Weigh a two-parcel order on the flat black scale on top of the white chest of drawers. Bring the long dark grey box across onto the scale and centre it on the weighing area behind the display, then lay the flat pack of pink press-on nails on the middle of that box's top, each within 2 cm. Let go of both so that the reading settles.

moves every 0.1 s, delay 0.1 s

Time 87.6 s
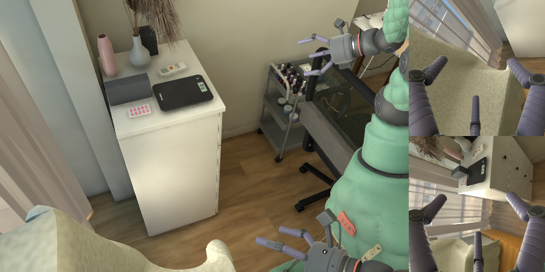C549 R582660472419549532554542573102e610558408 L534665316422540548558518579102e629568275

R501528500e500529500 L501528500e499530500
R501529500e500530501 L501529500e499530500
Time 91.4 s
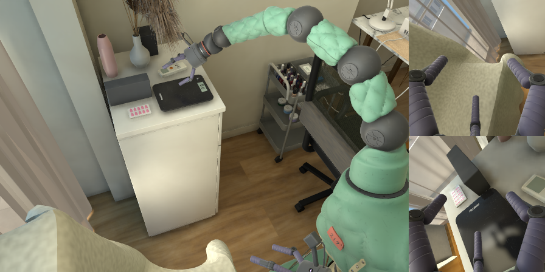C549 R466700506418555486485503599102e573625462 L533688316422540548558518580102e630591276

R488502500
R497499500
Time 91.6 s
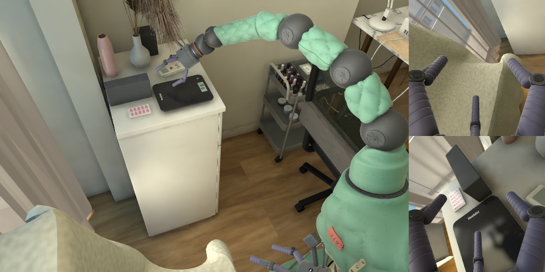C549 R460701506419556484481501598102e569630463 L533688316422540548558518580102e630591276

hold
hold
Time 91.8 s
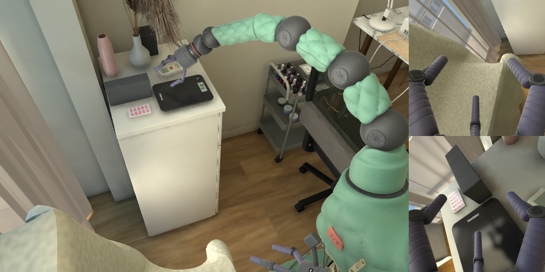C549 R459702506419556484481501598102e568631463 L533688316422540548558518580102e630591276

hold
hold
hold
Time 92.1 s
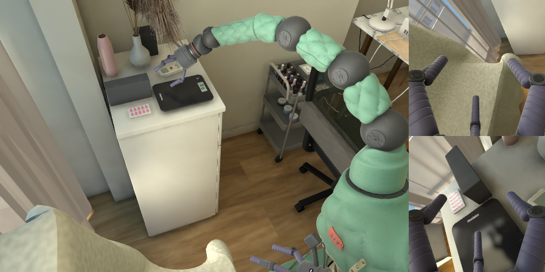C549 R459702507419556484481500598102e568631463 L533688316422540548558518580102e630591276

R502496499
R503495499
hold
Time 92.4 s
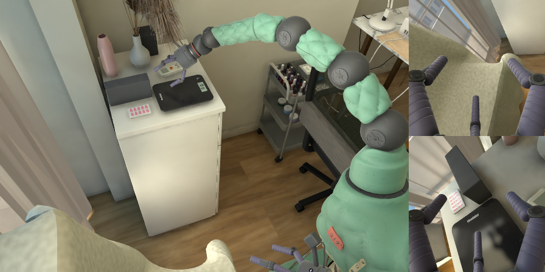C549 R459702507419556484481500598102e568631463 L533688316422540548558518580102e630591276

hold
hold
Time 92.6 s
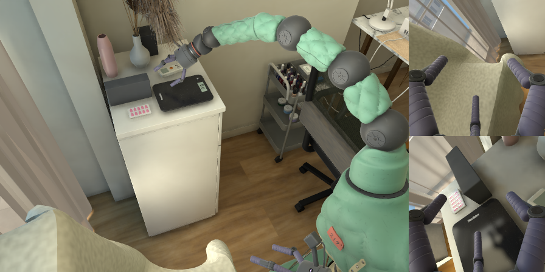C549 R459701507419556484481500598102e568630463 L533688316422540548558518579102e630591276

R491496495
R479496490
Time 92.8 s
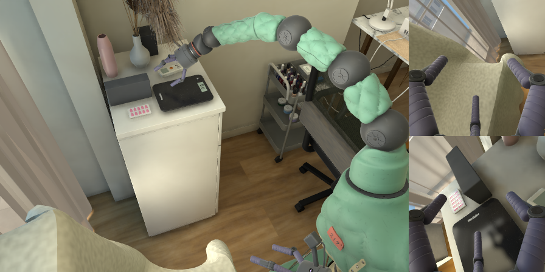C549 R460701507419556484481500598102e568630463 L533688316422540548558518579102e630591276

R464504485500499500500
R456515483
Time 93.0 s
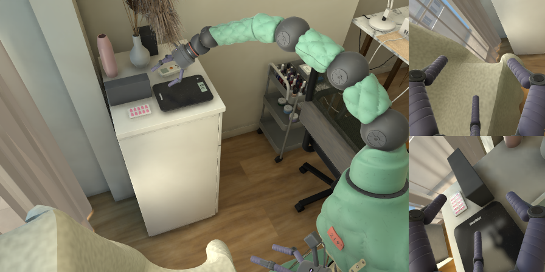C549 R456701505419556484481501598102e567631462 L533688316422540548558518580102e630591276

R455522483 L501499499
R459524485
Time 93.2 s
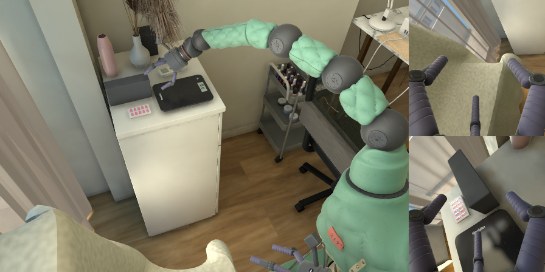C549 R448704503419556483480501598102e563636461 L533688316422540548558518580102e630591276

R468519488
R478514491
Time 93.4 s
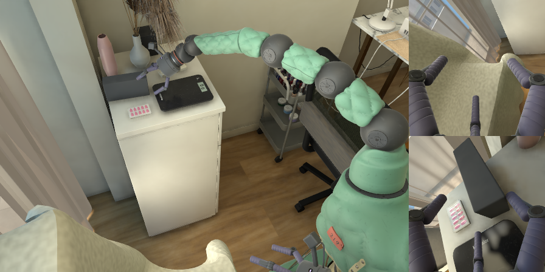C549 R442708501419557483480501598102e558644460 L533688316422540548558518579102e630591276

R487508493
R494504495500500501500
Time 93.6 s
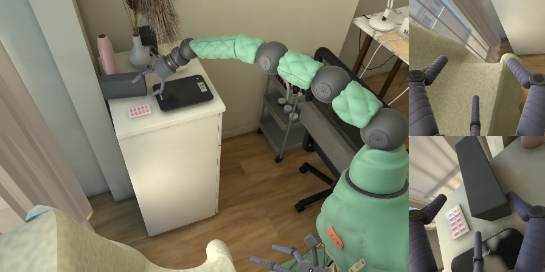C549 R438710500419556483480500598102e555649459 L533688316422540548558518579102e630591276

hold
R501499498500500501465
